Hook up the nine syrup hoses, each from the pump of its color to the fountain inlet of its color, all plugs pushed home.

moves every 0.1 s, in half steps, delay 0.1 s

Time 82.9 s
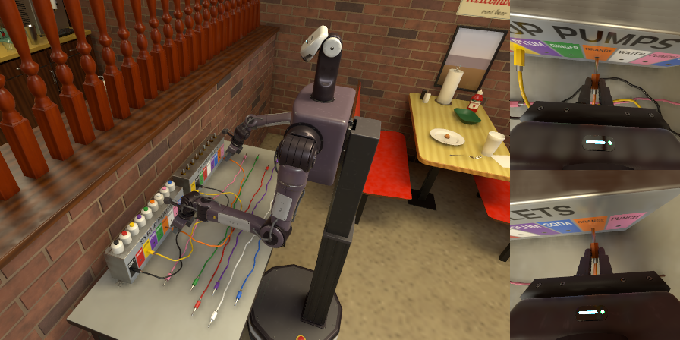C537 R468762629459590513531500595013e571679610 L423762491460591513531500595013e525703440

R475496506502500502500 L475498506501500504500
R465494510503500506500 L469496509501500506500
R456492513501502508500 L462494512
R456490513502502510500 L462494512503502506500
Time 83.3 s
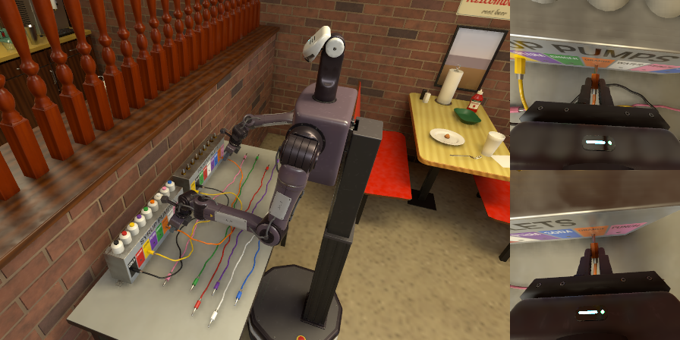C537 R466762630460591513531499595013e566680609 L420761492459590512531501595013e521703442

R456490513 L462492512
R452490514 L460492513506500509500
R450490514 L456492513
R448490515502502512500 L458492513504500510500
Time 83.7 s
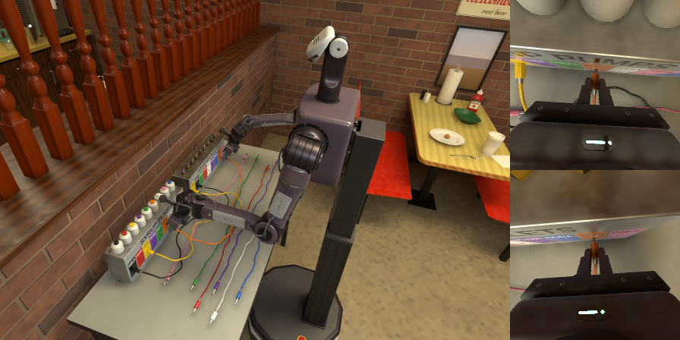C537 R465762630460591513531499595013e563680608 L418761492460591513531501595013e518702444

R450488516504502513500 L462492512
R450488516 L464492512
R452488514
R452488514 L463490512
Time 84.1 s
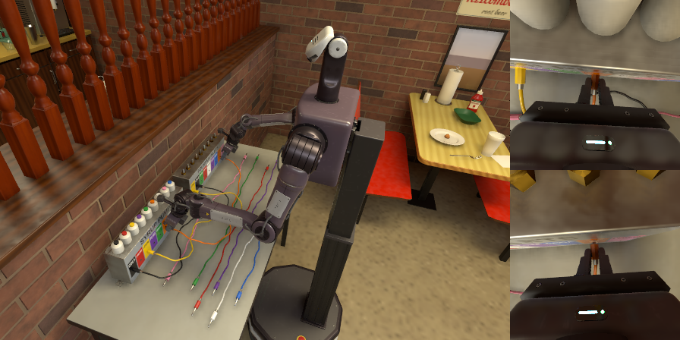C537 R463762631460591514531499595013e561680608 L416761493459590513531501595013e516702445

hold
R459488511 L467492509
R481492505499502508500 L486496502503500506500
R502496498498502502500 L506500497502500500500
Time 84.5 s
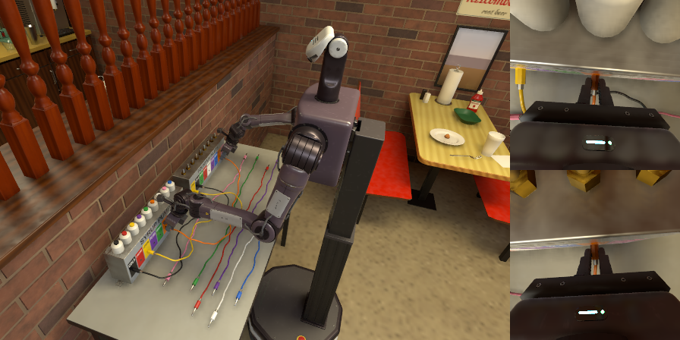C537 R462762631460591514531499595013e561680608 L416761493459591512531501595013e516702445

R506498497 L511500494
hold
hold
R500498498500500500500 L502500498
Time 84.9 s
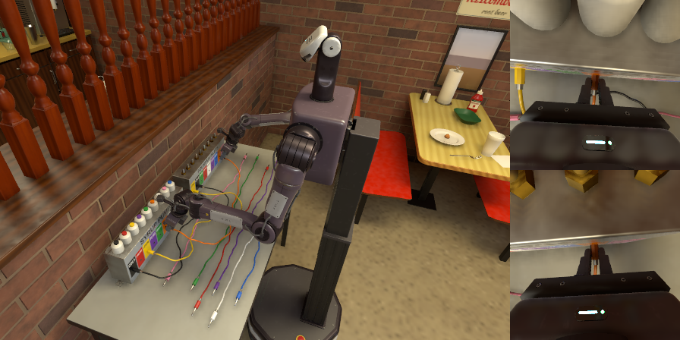C537 R462762631460591513531500595013e564680609 L416761493459590513531500595013e518702444

R500498498500500500514 L498500498500500500514
R500498498
hold
hold
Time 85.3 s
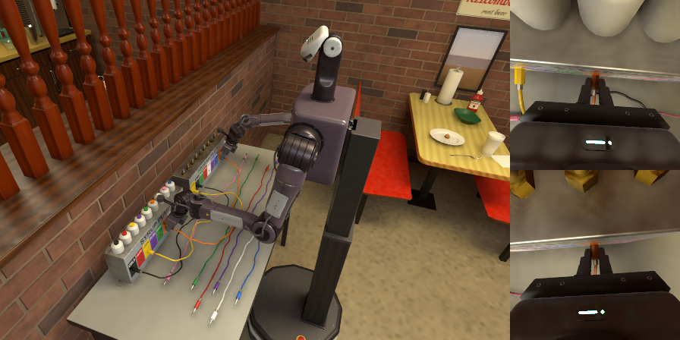C537 R462762631460591513531500595013e563680609 L416761493459590513531500595017e518702444

hold
hold
L504496497500498500500
R506490497500504502500 L507488495500494500500
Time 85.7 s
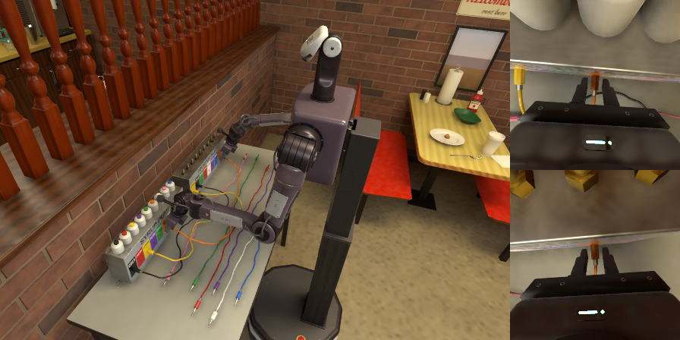C537 R462762631460591513531500595027e564680609 L416761493459590513531500595027e518702444

R512482496503510504500 L513478492500490500500
R517474495503520508500e530498507 L516472485500480500500
R522468496504528512500 L519466479500468500500
R526468500506532511500 L521468470500464500500
